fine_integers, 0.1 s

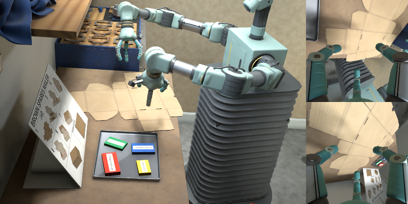R 585 -199 988, 0 52 -85, 0 85 52, 93, tips 0 -59 147, 45 26 147, -45 26 147. L 560 177 1006, -9 -48 -87, 67 -68 31, 92, tips 0 59 147, 44 -26 147, -44 -26 147. Base. Camera 922 1489 1787, -24 -82 -52, -97 23 8
58452,-19946,98800,4,-30236,-8462,9304,0,-5908,14671,4534,2597,14679,-4531,2597,14679,56023,17717,100557,25157,9311,-3553,9172,0,5888,14698,4441,-2576,14690,-4444,-2575,14689,0,0,0

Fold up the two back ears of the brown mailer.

60735,-21780,96134,-46,-29598,-10597,7456,0,-5108,14671,3537,1998,14679,-3534,1998,14680,59752,14514,97604,22389,11806,-4440,7318,0,5037,14698,3444,-1977,14690,-3446,-1976,14689,-15,17,0
